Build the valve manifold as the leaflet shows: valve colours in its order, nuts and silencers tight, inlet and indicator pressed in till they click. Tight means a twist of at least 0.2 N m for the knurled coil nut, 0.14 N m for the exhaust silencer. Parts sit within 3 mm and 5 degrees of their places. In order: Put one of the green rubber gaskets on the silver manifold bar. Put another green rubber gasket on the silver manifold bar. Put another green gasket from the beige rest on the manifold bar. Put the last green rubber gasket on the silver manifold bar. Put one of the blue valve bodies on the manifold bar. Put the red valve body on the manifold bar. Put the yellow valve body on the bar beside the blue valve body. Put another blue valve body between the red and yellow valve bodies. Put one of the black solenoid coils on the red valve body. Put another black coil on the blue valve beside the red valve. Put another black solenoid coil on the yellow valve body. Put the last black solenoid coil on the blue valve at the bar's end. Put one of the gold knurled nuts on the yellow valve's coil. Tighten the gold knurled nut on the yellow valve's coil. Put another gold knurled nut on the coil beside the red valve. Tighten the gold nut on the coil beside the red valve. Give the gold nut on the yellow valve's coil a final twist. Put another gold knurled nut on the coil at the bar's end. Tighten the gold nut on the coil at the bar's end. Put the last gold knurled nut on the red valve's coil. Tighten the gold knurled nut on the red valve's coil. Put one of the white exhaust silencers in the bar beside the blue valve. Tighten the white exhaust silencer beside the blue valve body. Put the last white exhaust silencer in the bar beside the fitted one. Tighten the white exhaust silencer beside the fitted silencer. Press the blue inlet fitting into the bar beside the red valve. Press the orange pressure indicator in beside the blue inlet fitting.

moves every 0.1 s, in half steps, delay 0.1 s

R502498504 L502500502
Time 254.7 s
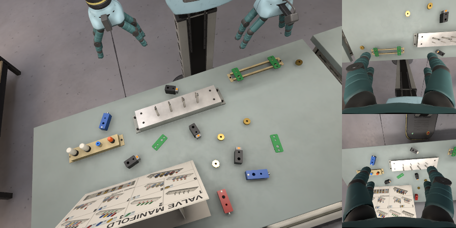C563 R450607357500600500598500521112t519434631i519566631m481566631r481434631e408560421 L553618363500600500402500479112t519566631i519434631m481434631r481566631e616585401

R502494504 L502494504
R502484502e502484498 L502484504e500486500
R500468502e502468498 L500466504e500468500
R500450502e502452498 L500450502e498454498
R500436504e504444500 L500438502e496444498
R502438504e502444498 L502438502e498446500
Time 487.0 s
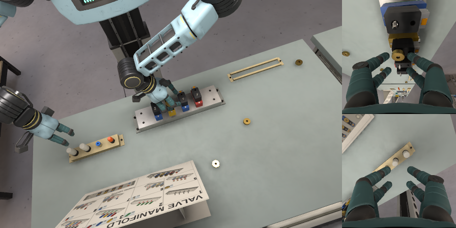C563 R387651305500600500406500535033t518476631i519525631m481525631r481476631e326593350 L480664340543590509479500598035t519524631i519473631m481475631r481525631e520580363

L510504502500500500500t500506501
hold
Lt499505501
L506504506
Lt499496501i500505500m500506500r500495500
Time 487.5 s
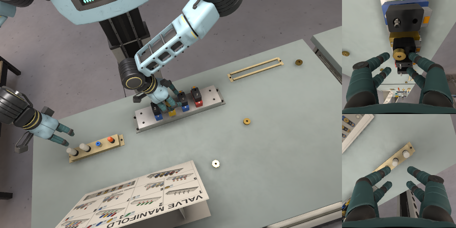C563 R388651305500600500406500535033t518476631i519525631m481525631r481476631e326593350 L481664340542590509479500598037t519527631i519473631m481474631r481526631e520580364

Lt500489500i500511500m500512500r500489500
Lt500488500i500511500m500512500r500489500
Lt501488499i500510500m500505499r500493500
Lt501502500i500499500m500504500r500496501
Lt501496498i500508497m500507498r500495498
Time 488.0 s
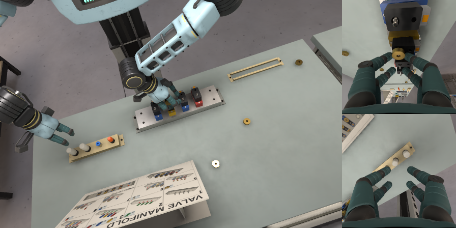C563 R388651305500600500406500535033t518476631i519525631m481525631r481476631e326593350 L481664340542590509479500598020t518517631i519481632m481485631r481515631e520580364

Lt500487495i500521491m500519492r500483492
Lt500478491i500532484m500528484r500473484
Lt500477489i500534481m500526483r500474484
Li500534481
Lm500522485
Lt501479490r500478486
hold
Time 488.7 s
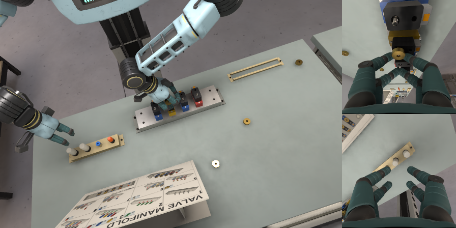C563 R388651305500600500406500535033t518476631i519525631m481525631r481476631e326593350 L481664340543590509480500598016t518515630i519482631m481496627r481506627e520580364

hold
L500502498500528500500
L500502496500550500500
L500502496500548500500
L500502500500528500500
L498502500
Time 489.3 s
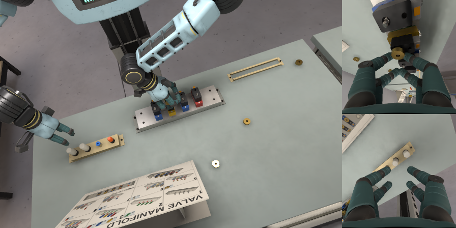C563 R388651305500600500406500535033t518476631i519525631m481525631r481476631e326593350 L482664339544590500501500600016t519515629i519482631m481496627r481506627e521578364

hold
hold
L500500502500500500500
hold
Lt499480491i501535480
hold
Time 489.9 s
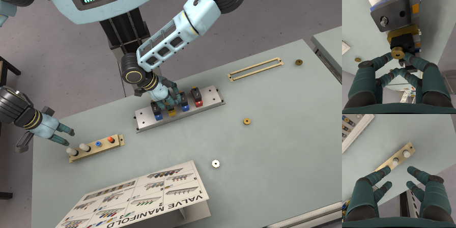C563 R388651305500600500406500535033t518476631i519525631m481525631r481476631e326593350 L482664339544590499503499600016t519514629i519482631m481496627r481506627e521578364

hold
L494498504
hold
Lt500484494i501528485m500519488r500481489
Lt500493498i500513495m500509496r500492496
L492500504500498502500t500501500i500499500m500499500r500501500
Lt500503499i500497500m500497500r500503500
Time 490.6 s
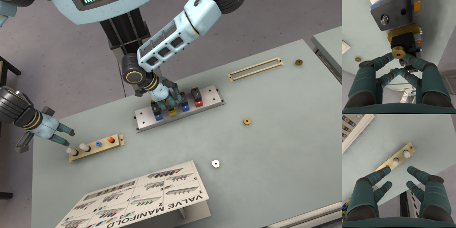C563 R388651305500600500406500535033t518476631i519525631m481525631r481476631e326593350 L483664339544590499503500600013t518514630i519484630m481495628r481506628e521578364

Lt500504500i500496500m500496500r500504500
L496500502500498500500t501510501i500492500m500485502r500513502
L498500502t501512501i500491500m500484503r500514503
Lt501513501i500494500m500486502r500513502
Lt501510501i500499500
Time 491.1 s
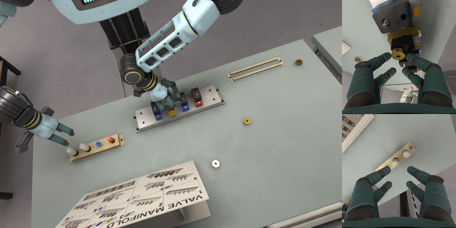C563 R387651305500600500406500535033t518476631i519525631m481525631r481476631e326593350 L481664339544590500501500600032t518523630i519475631m481483630r481517629e520578363

Lt501508501m500495501r500505501
hold
L500502504498500500500
L498504502t501505501
hold
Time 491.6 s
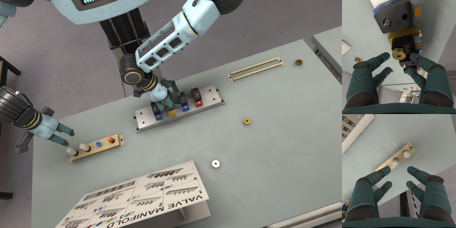C563 R388651305500600500406500535033t518476631i519525631m481525631r481476631e326593350 L481664339544590500501500600039t519529631i519474631m481475631r481526631e520578363

L498504504498500500500t501504501
L498504504t501503501
hold
Lt501503501
Li500504500m500504500r500496500
Lt500501500i500512500m500512500r500488500
Li500512500m500512500r500488500
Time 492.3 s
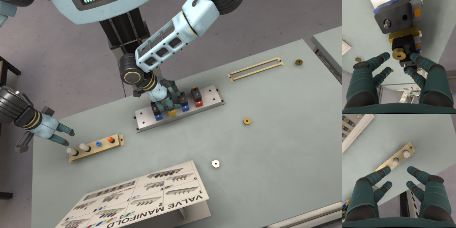C563 R388651305500600500406500535033t518476631i519525631m481525631r481476631e326593350 L481664339544590499501500600039t518529631i519474631m481475631r481525631e520578363

Lt500499500i500504499m500503499r500497499
Lt501492499i500508497m500506497r500494497
Lt501491499i500509496m500506497r500494497
Lt501489499i500511496m500509497r500492497
Lt501489498i500513495m500507497r500493497
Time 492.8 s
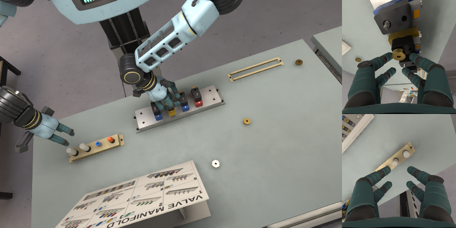C563 R388651305500600500406500535033t518476631i519525631m481525631r481476631e326593350 L481664339544590499501500600031t518528631i519481631m481487629r481513629e520578363

Lt500488497i500515494m500506497r500494497
Lt500491498i500517494m500507498r500493498
Lt500492499i500518494m500507498r500493498
Lt500492498i500519493m500508497r500492497
Lt500491498i500521492m500509496r500491496
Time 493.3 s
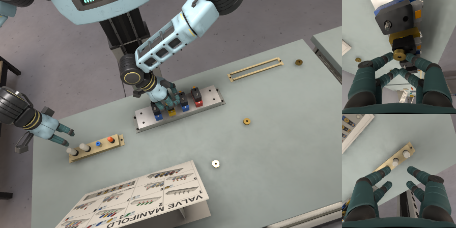C563 R388651305500600500406500535033t518476631i519525631m481525631r481476631e326593350 L481664338544590499501500600020t518519629i519483630m481494627r481507627e520578363

Lt500491497i500522490m500510495r500490495
Lt500490497i500523490m500511495r500489495
Lt500489496i500524489m500512494r500488494
L502502504500502500500t501488496i500525488m500513493r500487493
L500502502500522500500i500526487m500514492r500486492
L500502500500548500500t500487495i500528486m500515491
L500502500500550500500t500486495m500516491r500484491
L502502502500534500500i500530484m500517490r500483490
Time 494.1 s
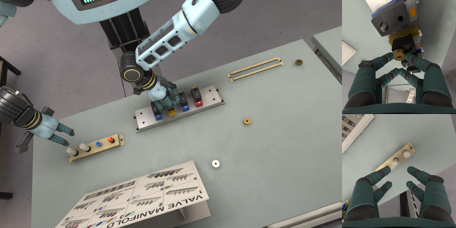C563 R388651305500600500406500535033t518476631i519525631m481525631r481476631e326593350 L481664338543590493516500599019t519518629i519483631m481495627r481506627e520578363

Lt500485494i500531483m500518489r500482489
Li500532482m500519488r500481489
Lt499484494i500533482r500480488
Lt499483493i500534480m500521486r500479487
L500502504498516500500
L500502502498532500500
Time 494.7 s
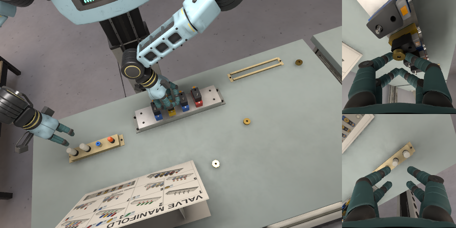C563 R388651305500600500406500535033t518476631i519525631m481525631r481476631e326593350 L481664338542590489525500597018t519518629i519483631m481495627r481505627e521576364

L500502502500534500500
hold
hold
L496500508500504500500
hold
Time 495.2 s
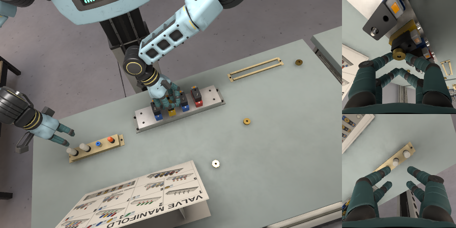C563 R388651305500600500406500535033t518476631i519525631m481525631r481476631e326593350 L481664337540590482540501592017t518517629i519484631m481495627r481505627e522575364

hold
L500498504500500500500
hold
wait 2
L500498502500500500500
hold
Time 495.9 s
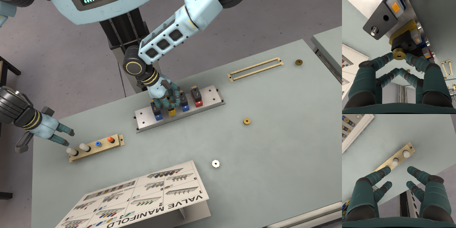C563 R388651305500600500406500535033t518476631i519525631m481525631r481476631e326593350 L481664337540590482540501592017t518517629i519484630m481495627r481505627e522575364

hold
L500500504
hold
L500498502500500500500
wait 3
L498500506t500489496i500523489m500514492r500486492
L496502510t500497499i500506498m500503498r500497498
L496502510502498502500t500501500i500498500m500498500r500502500
Lt500503500i500497500m500497500r500503500
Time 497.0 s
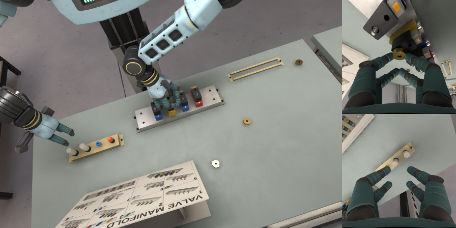C563 R388651305500600500406500535033t518476631i519525631m481525631r481476631e326593350 L481664337540590482539501592018t518518629i519484631m481495627r481506627e522575364

Lt500507501i500493500m500491501r500509501
Lt500510501i500493499m500485502r500514502
Lt500505502i500493500m500485503r500514503
Lt500501501i500497500m500489502r500511502
Lr500507502
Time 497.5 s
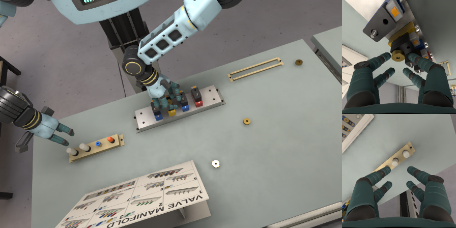C563 R388651305500600500406500535033t518476631i519525631m481525631r481476631e326593350 L481665338540590483538501592036t518527630i519475631m481481629r481519629e522575364

L504498502500498500500m500496501
L506490502500492500500
L514480499500480500500
L530472495498452500500
L546466490498424500500
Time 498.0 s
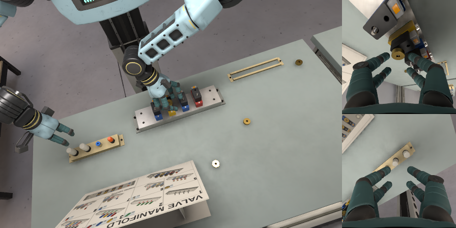C563 R388651305500600500406500535033t518476631i519525631m481525631r481476631e326593350 L481663337540590485535500594036t518526631i519474631m481474631r481525631e522575364

L559468485500402500500
L569470483500388500500
L573476483500382500500
L575480485500380500500
L573494487500380500500
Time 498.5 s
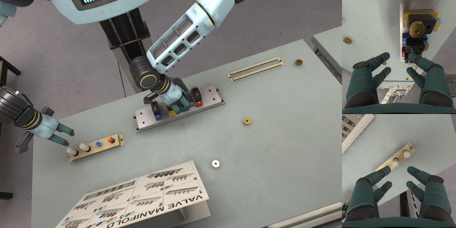C563 R388651305500600500406500535033t518476631i519525631m481525631r481476631e326593350 L493657334541590514467501594036t518526631i519474631m481474631r481525631e528575367

L573508487500380500500
L571524487500380500500
L573532487500382500500
L572536489500382500500
L572538489498382500500
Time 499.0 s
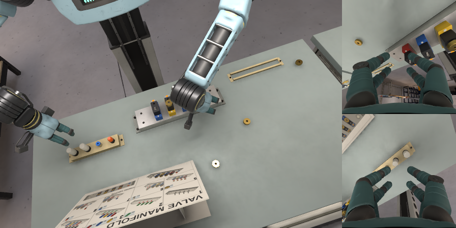C563 R388651305500600500406500535033t518476631i519525631m481525631r481476631e326593350 L506658332518590540409500541036t518526631i519474631m481474631r481525631e534581372

L572540489498380500500
L572540491498380500500
L572538491498380500500e530524535
L572538493498382500500e532520539
L570538493498382500500
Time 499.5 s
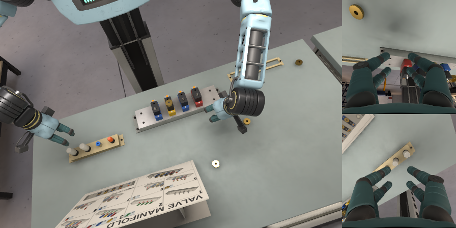C563 R388651305500600500406500535033t518476631i519525631m481525631r481476631e326593350 L522667328477590537415500447036t518526631i519474631m481474631r481525631e540588379

L570538493498380500500
L568538493498380500500
L568538493498380500500
L564538493498382500500
L560536493498388500500
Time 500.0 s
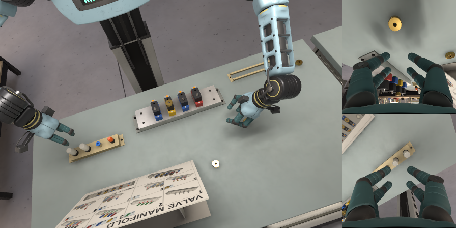C563 R388651305500600500406500535033t518476631i519525631m481525631r481476631e326593350 L537676325457590506488500401036t518526631i519474631m481474631r481526631e547591390

L548530496498406500500
L534520496498430500500
L518510499498460500500
hold
hold
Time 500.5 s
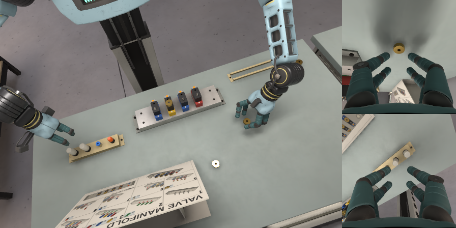C563 R388651305500600500406500535033t518476631i519525631m481525631r481476631e326593350 L547682323462590478550500413036t518526631i519474631m481474631r481526631e552593399

hold
hold
hold
L496498502
hold
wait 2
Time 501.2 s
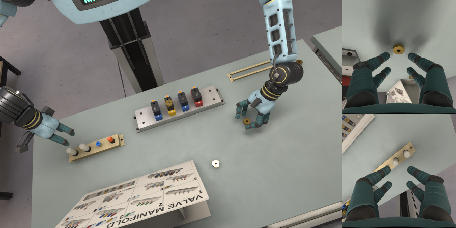C563 R388651305500600500406500535033t518476631i519525631m481525631r481476631e326593350 L547682323463590477552500414036t518526631i519474631m481474631r481526631e552592400

L492504498t500503500i500497500m500497500r500504500
L486510497
L488522497i500498500r500503500
L492530500
L498528502
L498520502
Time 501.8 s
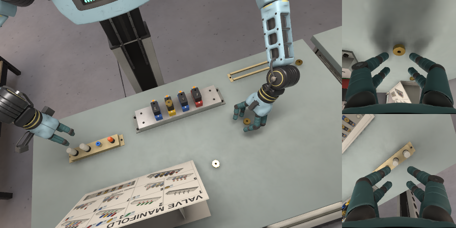C563 R388651305500600500406500535033t518476631i519525631m481525631r481476631e326593350 L545685323462590477551500414041t518529631i519471631m481471631r481529631e551594398

hold
hold
hold
Li500499501
hold
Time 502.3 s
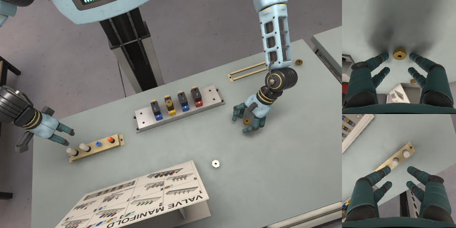C563 R388651305500600500406500535033t518476631i519525631m481525631r481476631e326593350 L545688323462590477551500414041t518529631i519472631m481471631r481529631e550596397

hold
L500504502
L502506502
Li500499501
hold
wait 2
